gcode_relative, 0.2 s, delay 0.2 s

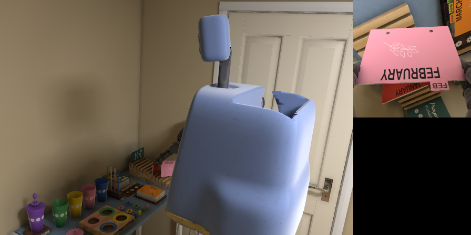R 687 -709 164, 43 8 -90, 37 89 25, 147, tips 0 -86 175, 15 74 177, -15 94 176. Base. Camera -346 992 1034, 48 -84 -26, -86 -51 6

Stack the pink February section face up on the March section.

G91 G1 X-0.9 Y26.0 Z-3.5 A6.3 B7.8 C-7.6 S132.4
